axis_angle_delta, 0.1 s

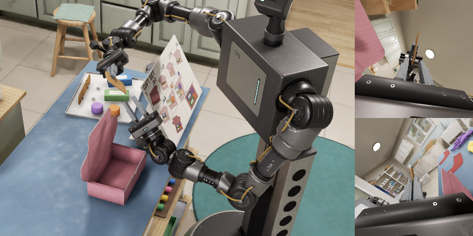R 531 -234 362, 35 93 8, 74 -23 -63, 2. L 484 -175 283, 35 -66 66, -74 23 63, 26. Base. Camera 1001 1154 1365, -37 -69 -62, -91 42 7

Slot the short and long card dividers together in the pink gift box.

right position: 0.0 0.0 0.0; gripper: 0.0
left position: 0.3 -0.4 0.5; rotation: -0.06 0.14 0.99 0.5
base: 0.0 0.0 0.0
